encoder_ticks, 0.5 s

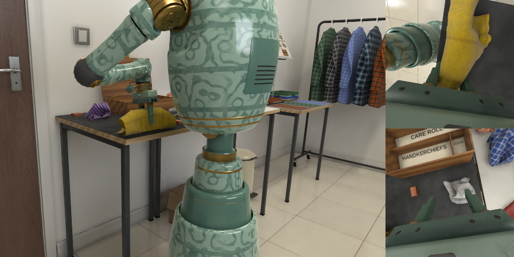R joints 67 66 -75 126 76 -88 -92, 464 -281 967, 46 1 -89, 1 -100 -1, 70. L joints 52 27 -77 112 102 -120 30, 315 80 846, -18 0 -98, 98 -1 -18, 39. Torso joints 359. Base. Camera -625 868 1094, 64 -73 -22, -75 -67 4
2816,2795,1196,3480,2917,1049,999,70,2643,2358,1169,3320,3212,685,2384,39,359,0,0,2048

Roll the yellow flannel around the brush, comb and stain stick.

2815,2795,1196,3479,2916,1050,998,70,2627,2369,1145,3362,3292,680,2436,34,360,0,0,2048
